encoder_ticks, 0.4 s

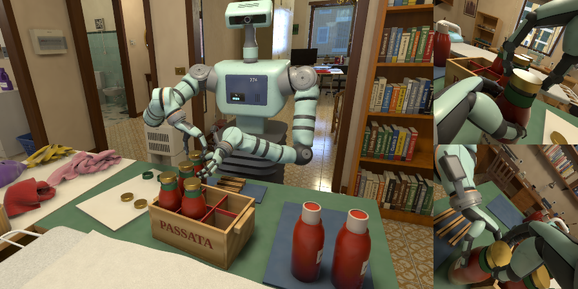R joints 57 33 -30 94 -133 104 117, 485 -60 193, 0 1 -100, 8 100 1, 41, tips 8 13 104, 21 67 105, 4 67 106. L joints 27 10 -50 109 -7 -79 149, 482 -55 127, 55 -71 -43, -79 -61 0, 58, tips 13 -5 105, 17 -74 105, 3 -77 105. Torso joints 282. Base. Camera 1214 334 534, -86 -37 -36, -38 92 -3
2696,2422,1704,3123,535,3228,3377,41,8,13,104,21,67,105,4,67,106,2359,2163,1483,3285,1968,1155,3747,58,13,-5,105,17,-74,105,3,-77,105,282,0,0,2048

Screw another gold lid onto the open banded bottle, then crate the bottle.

2712,2429,1708,3129,540,3241,3387,60,11,4,104,19,77,105,4,76,106,2357,2160,1484,3286,1965,1151,3749,43,18,-43,96,17,-48,102,4,-63,103,282,0,0,2048
